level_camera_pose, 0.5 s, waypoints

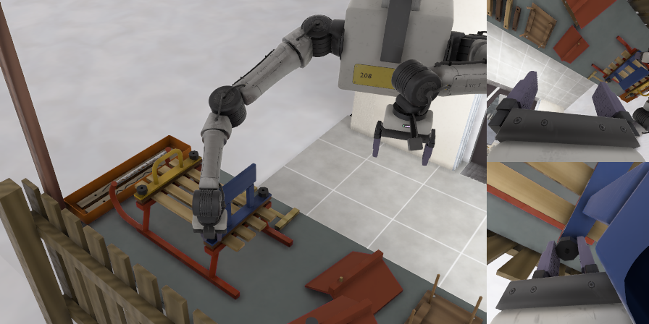R -113 1093 1054, 1 96 27, 100 0 -4, 32. L 334 673 888, 0 100 0, -95 0 31, 94. Base. Camera 1298, -1 62 79, 100 2 0
R472773514501596527600500496032 L583668472500600500405500531094 B500500500

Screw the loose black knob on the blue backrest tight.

R471773514525596512546500411023
